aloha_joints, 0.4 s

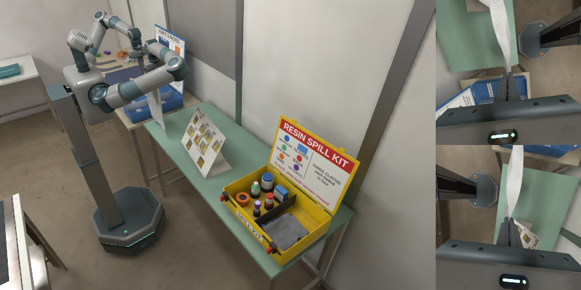R joints 114 34 -87 125 -65 88 3, 439 -99 1287, 1 6 -100, 100 -2 0, 2. L joints 130 40 -108 126 -60 78 -12, 443 152 1287, 0 -5 -100, -100 2 0, 2. Torso joints 855. Base. Camera -177 -1665 2094, 43 65 -63, 81 -58 -4
[2.263, 0.690, -1.877, 2.197, -1.048, 1.357, -0.207, 0.02, 1.986, 0.590, -1.525, 2.174, -1.141, 1.543, 0.049, 0.02, 0.855, 0.000, 0.000, 0.000]

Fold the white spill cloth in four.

[2.254, 0.692, -1.872, 2.216, -1.005, 1.366, -0.197, 0.00, 1.978, 0.591, -1.520, 2.197, -1.093, 1.539, 0.079, 0.00, 0.855, 0.000, 0.000, 0.000]
